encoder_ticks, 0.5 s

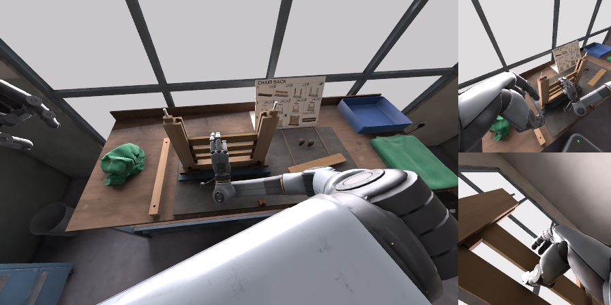R joints 19 35 -71 81 -94 -100 123, 507 -144 248, 94 -33 1, -1 2 100, 50, tips 17 13 124, 27 80 125, 6 79 125, -13 40 66. L joints 29 66 18 130 111 -98 42, 411 201 552, -30 -36 -88, -87 48 10, 18, tips 17 -22 124, 26 -71 125, 6 -44 75, -13 -40 67. Torso joints 798. Base. Head -24 55. Camera 116 -29 742, 52 -23 -82, -41 -91 0
2265,2451,1240,2971,980,908,3444,50,17,13,124,27,80,125,6,79,125,-13,40,66,2373,2798,2258,3528,3306,932,2526,18,17,-22,124,26,-71,125,6,-44,75,-13,-40,67,798,0,0,2048,1776,2674

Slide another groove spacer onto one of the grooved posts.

2239,2451,1239,3002,954,898,3420,50,17,14,124,26,80,125,6,79,125,-13,40,67,2374,2799,2259,3528,3307,932,2527,19,17,-22,124,26,-71,125,6,-44,75,-13,-40,67,798,0,0,2048,1776,2674
